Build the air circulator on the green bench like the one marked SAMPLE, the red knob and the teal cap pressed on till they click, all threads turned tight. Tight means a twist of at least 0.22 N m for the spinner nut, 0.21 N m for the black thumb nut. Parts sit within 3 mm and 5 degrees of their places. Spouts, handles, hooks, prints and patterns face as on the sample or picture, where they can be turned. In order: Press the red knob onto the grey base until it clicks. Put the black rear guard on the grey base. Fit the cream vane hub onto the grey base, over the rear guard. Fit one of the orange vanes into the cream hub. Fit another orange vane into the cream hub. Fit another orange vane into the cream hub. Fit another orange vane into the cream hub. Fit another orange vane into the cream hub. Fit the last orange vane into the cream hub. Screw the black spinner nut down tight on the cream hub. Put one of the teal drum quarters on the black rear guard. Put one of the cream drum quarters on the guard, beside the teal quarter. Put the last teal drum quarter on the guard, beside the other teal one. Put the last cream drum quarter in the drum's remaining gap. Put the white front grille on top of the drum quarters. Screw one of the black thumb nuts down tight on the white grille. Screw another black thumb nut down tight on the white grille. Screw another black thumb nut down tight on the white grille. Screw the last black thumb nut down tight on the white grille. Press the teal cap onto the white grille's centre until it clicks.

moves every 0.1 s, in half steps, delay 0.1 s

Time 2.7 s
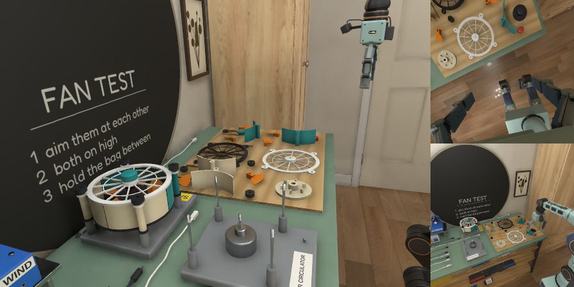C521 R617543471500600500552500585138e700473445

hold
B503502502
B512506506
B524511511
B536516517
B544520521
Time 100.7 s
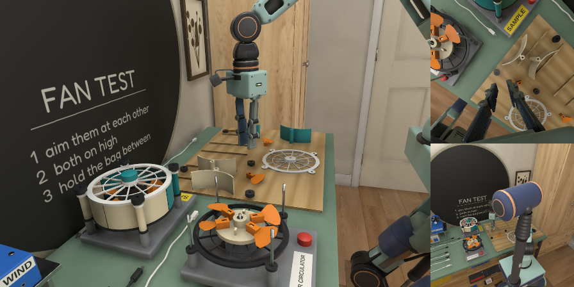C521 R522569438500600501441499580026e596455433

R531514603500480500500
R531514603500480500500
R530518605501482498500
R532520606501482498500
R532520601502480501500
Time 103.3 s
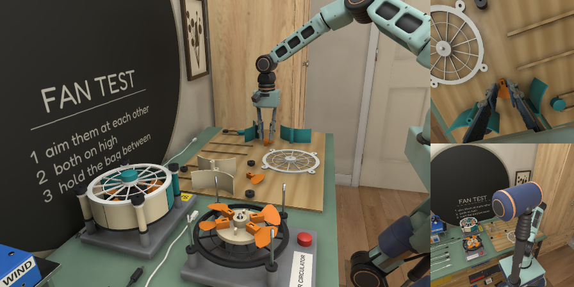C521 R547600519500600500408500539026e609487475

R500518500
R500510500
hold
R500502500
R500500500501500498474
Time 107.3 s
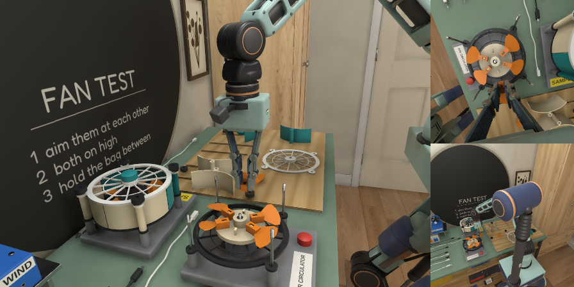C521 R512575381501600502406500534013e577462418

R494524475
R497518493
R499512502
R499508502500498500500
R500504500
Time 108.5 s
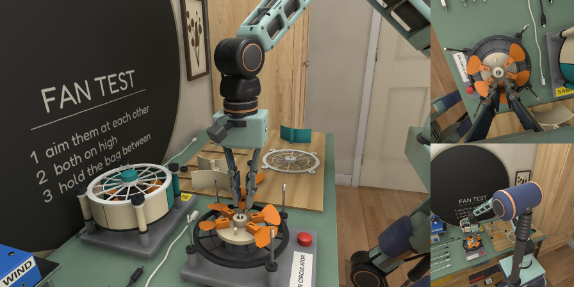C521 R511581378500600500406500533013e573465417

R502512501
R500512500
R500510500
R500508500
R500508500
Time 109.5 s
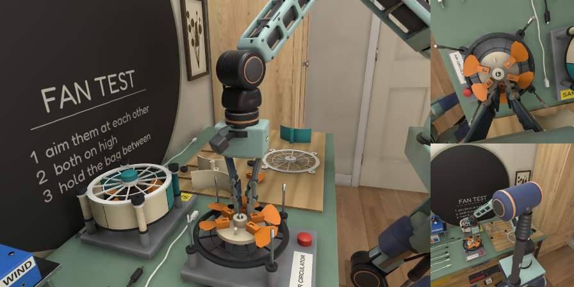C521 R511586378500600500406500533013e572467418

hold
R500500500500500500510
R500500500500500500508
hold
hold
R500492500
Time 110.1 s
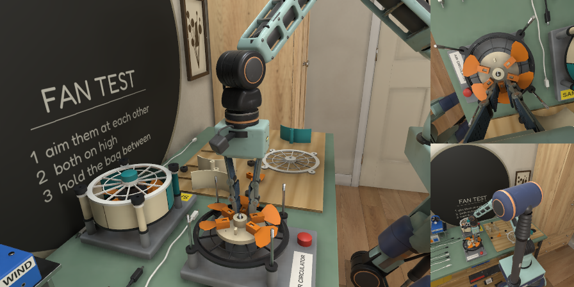C521 R511586378500600500406500533021e572467418

R500478500
R499462502500502500505
R500448504500504500500
R504450521500518500500
R508462552500542500500
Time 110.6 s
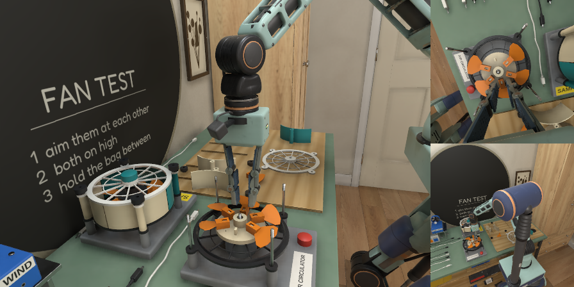C521 R511575380499600500408500540026e577462418

R511478574501562498500
R512492589499574497500
R513502592498578499500
R515508595501580498500
R513512594501580498500
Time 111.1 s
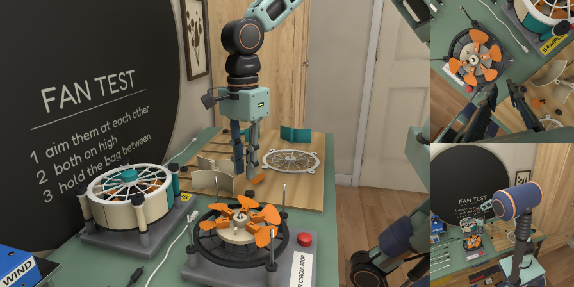C521 R515573404500600499455500589026e587456421

R514518593501580498500e513496517
R515520595502580501500e510500518
R515524595502580501500
R514528593501580498500
R514532593501580498500
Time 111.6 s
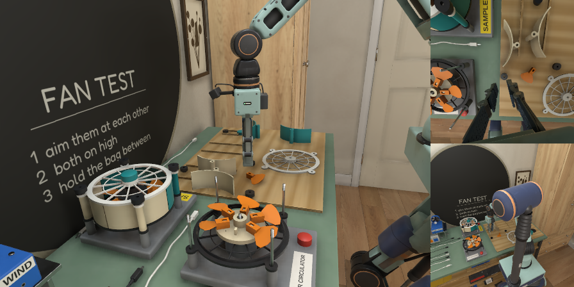C521 R519578427500600500522500597026e588456426

R513538592502578501500
R515548588500574500500
R512550570500560500500
R506548544502538501500
R501538517502516501500
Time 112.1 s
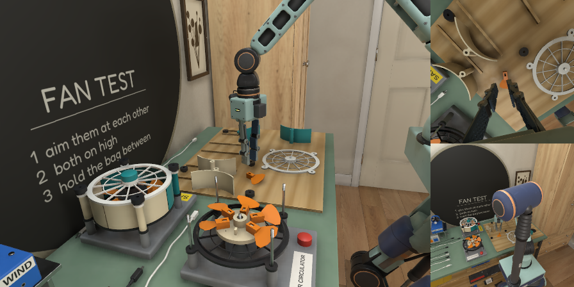C521 R523590449500600499578500563026e584462432

R500526504
R500516500
R500508500
hold
R500500500
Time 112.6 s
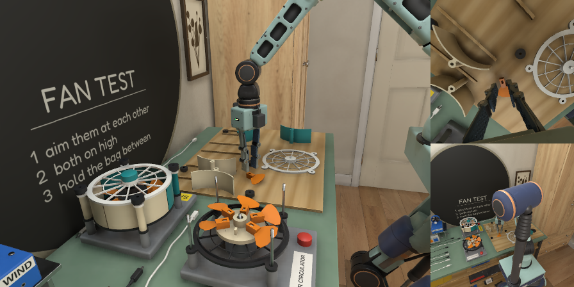C521 R523596450500600500580500560026e582464432

hold
hold
R500516500501502498500
R502530501
R500532500
R500526500
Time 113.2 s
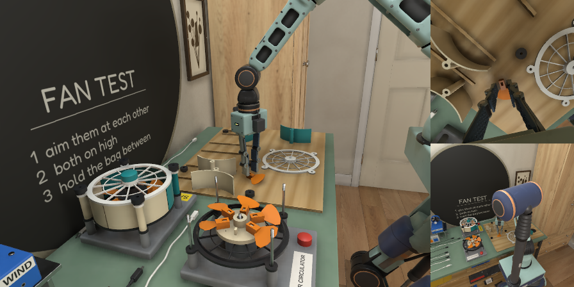C521 R523600451501600500580499559026e579466433

R500518500
R500510500
hold
hold
R500500500500500500474
hold
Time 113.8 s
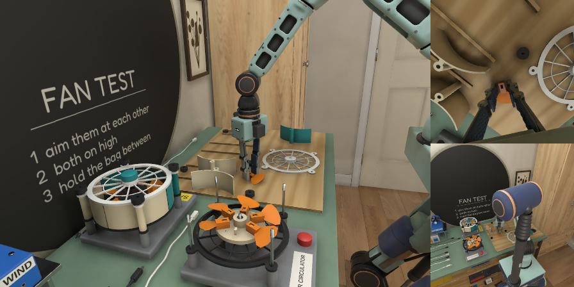C521 R523603451500600500580499559026e578468433

hold
hold
hold
hold
hold
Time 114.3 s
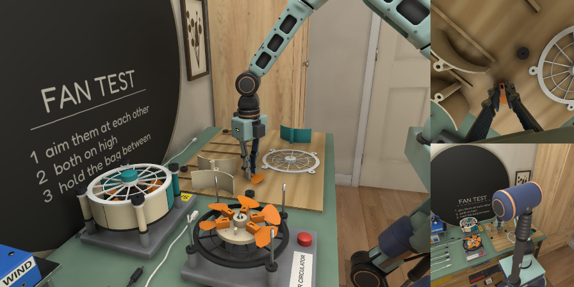C521 R523603451500600500580499559013e578468433

hold
R499486497
R498470492500502500500
R495454469500510500500
R490448443500518500500e517468464
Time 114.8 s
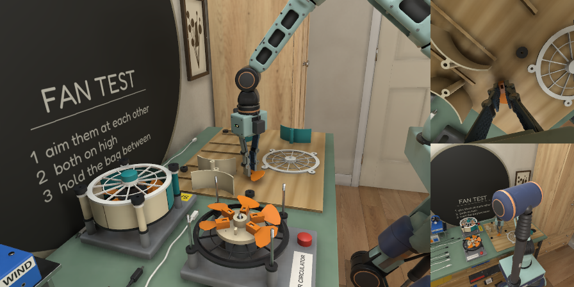C521 R522597447500600500582500557013e580464430

R486448422500524500500
R482452410498528499500
R481456404498530499500
R482462403500530500500
R481466400500532500500
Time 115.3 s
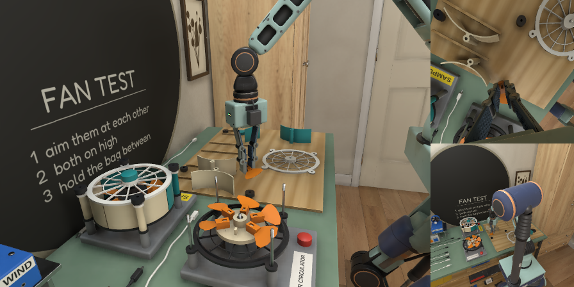C521 R517584423500600501594500533013e583457415

R480468397498532499500
R481470400498530499500
R481474400500532500500
R480476397500534500500
R479478396497532501500
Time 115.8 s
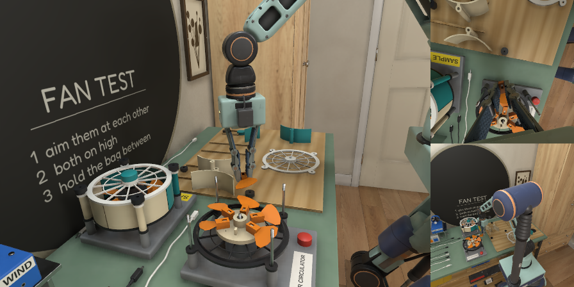C521 R511575392500600500600500499013e582455400

R480484397497532501500
R480488397500532500500e487512460
R481496395500532500500
R482504405500530500500
R485516428497524501500
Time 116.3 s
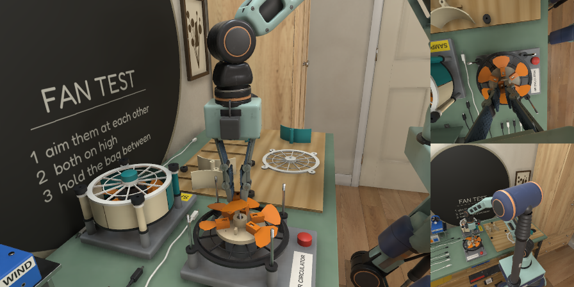C521 R506574365500600500596500471013e578459388

R492526455497514501500
R497526482499506502500
R500518496
R500512500
R499506502
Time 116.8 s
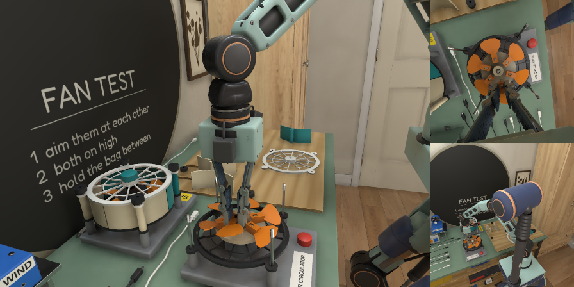C521 R505579361500600500594500466013e575463384

hold
hold
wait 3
R502506501
R501512503
R499514502
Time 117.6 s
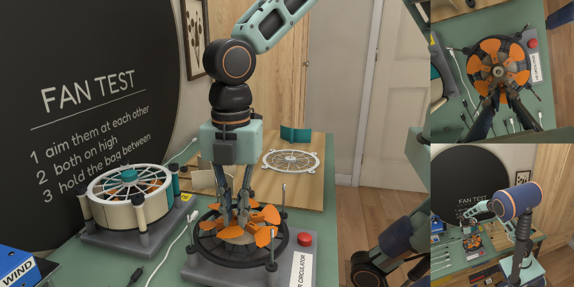C521 R505581361500600500594500467013e574463384

R499512502
R500510500
R500510500
R500510500
R500510500
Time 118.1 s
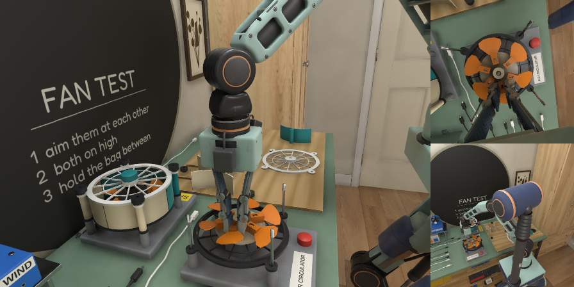C521 R505584361500600500594500467013e573464384

R500508500
R501506498
hold
R500502500
hold
hold
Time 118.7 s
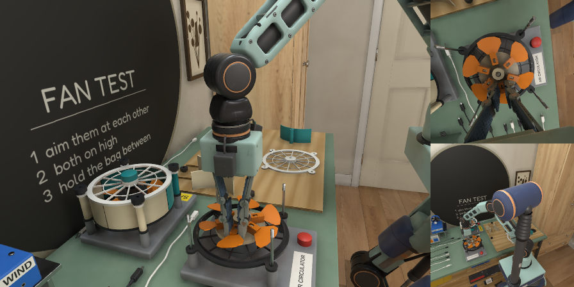C521 R505585361500600500594500467013e573465384

R500500500500500500510
R500500500500500500508
hold
hold
R500496500
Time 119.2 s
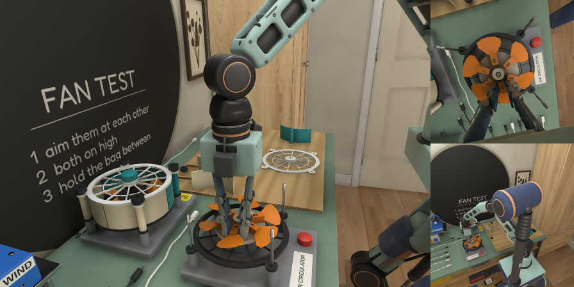C521 R505585361500600500594500467021e573465384

R500484500
R500470500500500500524
R502458504500498500500
R504454512500496500500
R517460538500486500500
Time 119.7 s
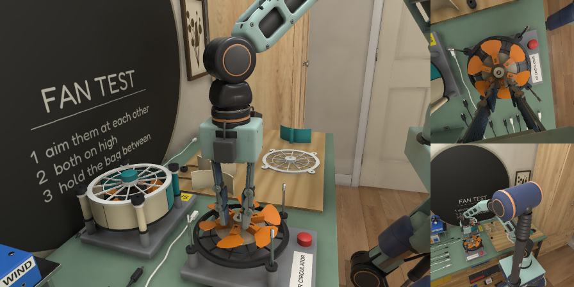C521 R505577362499600500595500468041e577461385

R528468566500476500500
R536474587500468500500
R542480597500466500500
R544486601501464498500
R544490601501462498500
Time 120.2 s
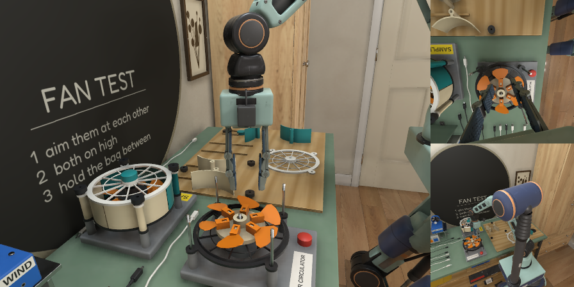C521 R516570386499600499600501497045e588452397

R542492600501462498500
R543492603501464498500
R545494604501464498500
R544498601501462498500
R543498599501462498500
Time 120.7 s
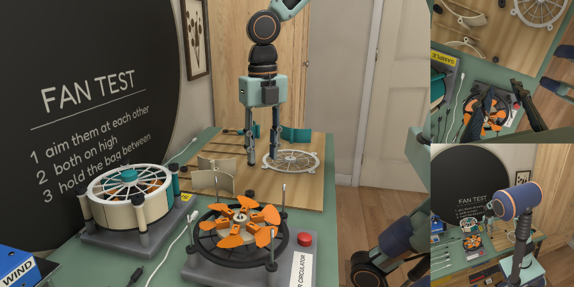C521 R528568414500600499595501532045e598447407

R542498600501464498500
R543500603502464501500
R545502604502462501500
R544502601501462498500
R543502599501462498500
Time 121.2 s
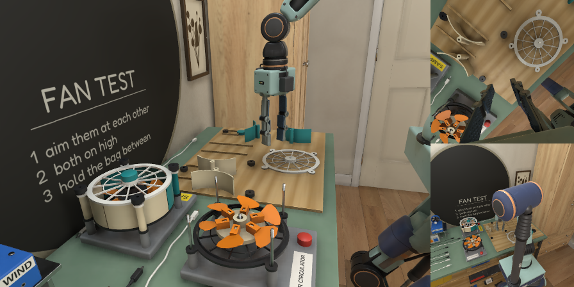C521 R541568441500600499578501563045e605445415

R543504603503462499500
R543504603503464499500
R542506600501464498500
R544508601500462500500e511510548
R546508602502462501500e514512550
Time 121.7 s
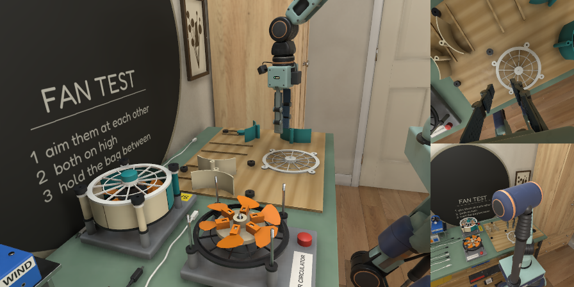C521 R554570472500600499548501588045e607447426

R545510600503464499500
R543510599503464499500
R543512603500462500500
R544514601500462500500
R543516599502464501500
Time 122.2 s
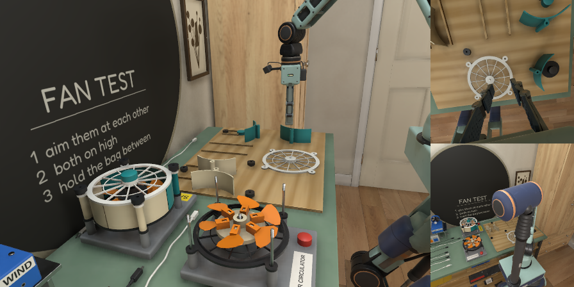C521 R566573497500600499518501598045e610453442

R542518597503464499500
R542522597503464499500
R542528600503464499500
R543532599502466501500
R540540592502466501500
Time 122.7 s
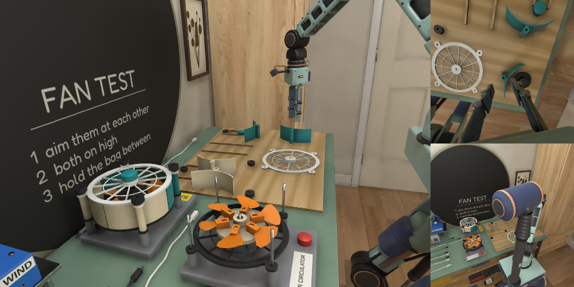C521 R578580525501600499484501599045e614465460

R536548580502470501500
R524552557503480499500
R512548531503488499500
R503536511
R501522503
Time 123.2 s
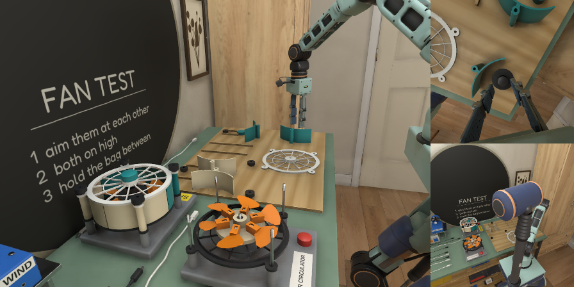C521 R584592538501600500467500594045e616477471

R499512497
R498506499
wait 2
R500500500
hold
R500502500
R500514500
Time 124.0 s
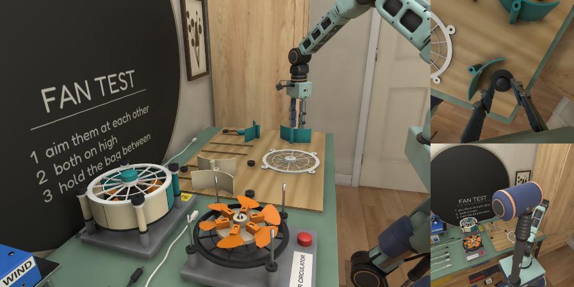C521 R584594538501600500467500594045e616478471

R500526500
R500528500
R500522500
R500514500
R500508500
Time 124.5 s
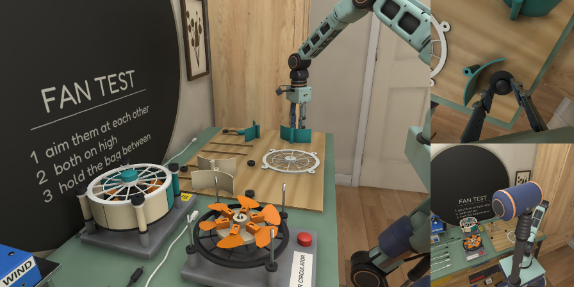C521 R584600538501600500467500594045e615481473

hold
hold
R500500500500500500460
R500500500500500500460
R500500500500500500460
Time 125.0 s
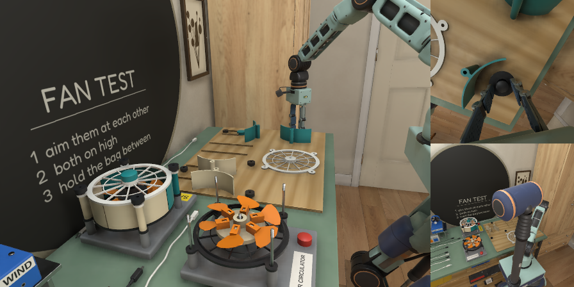C521 R584601538501600500467500594032e615481473

R500500500500500500468
hold
hold
hold
hold
R500484500
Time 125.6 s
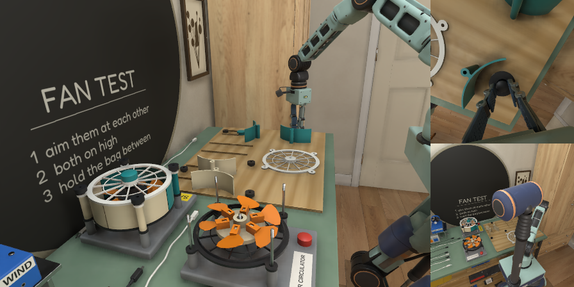C521 R584601538501600500467500594031e615481473

R500466500
R497438493500496500500
R493418484500492500500
R483414462500480500500
R472422439497466501500
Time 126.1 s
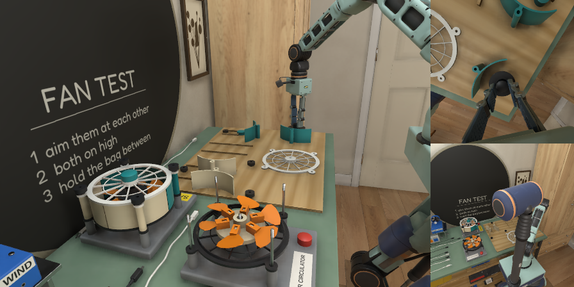C521 R582584534500600501460499591031e617471466

R464434420498456499500
R460446411498452499500
R460456408498450499500
R460462408497450501500
R457466404497448501500
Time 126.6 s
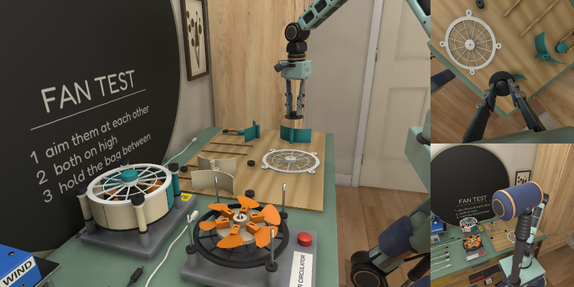C521 R572570513501600501427500568031e619456450

R455470400498446499500
R454474402498446499500
R456476403497448501500
R457478401499448502500
R457480401499448502500
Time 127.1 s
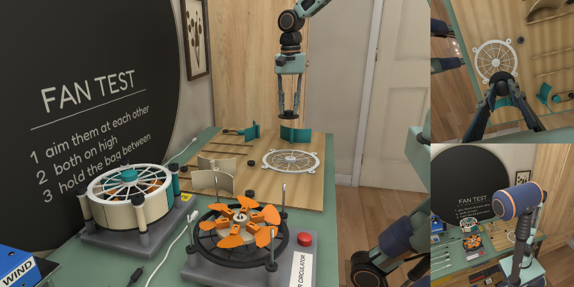C521 R559562483500600501402500518031e619448436

R455482400498446499500
R455484400498446499500
R457486401497446501500e497492477
R456488399499446502500e497494482
R456490399499446502500
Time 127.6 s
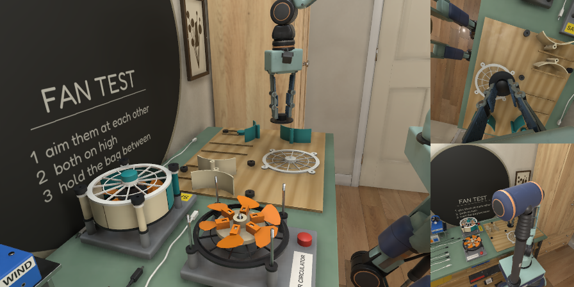C521 R546558455500600501406500467031e618445427

R454490398498446499500
R456492399498446499500
R456494399499446502500
R456494399499446502500
R454496398499444502500
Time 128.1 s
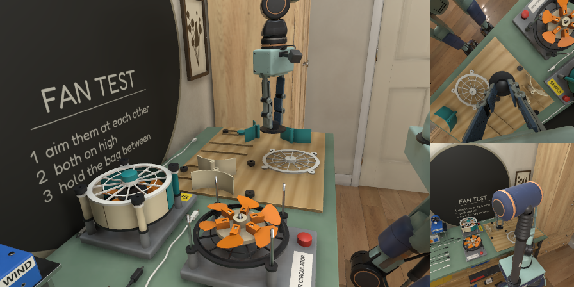C521 R535556430500600501431501428031e612446425

R454498398497444501500
R456500399498446499500
R457502401500448500500
R455506400499446502500
R456508399499446502500
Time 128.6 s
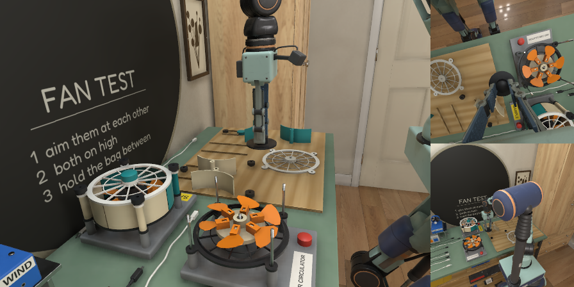C521 R521556399501600501483501401031e596452427

R456512399499446502500
R457518401499446502500
R457524404499448502500
R466534421499460502500
R475544441499470502500
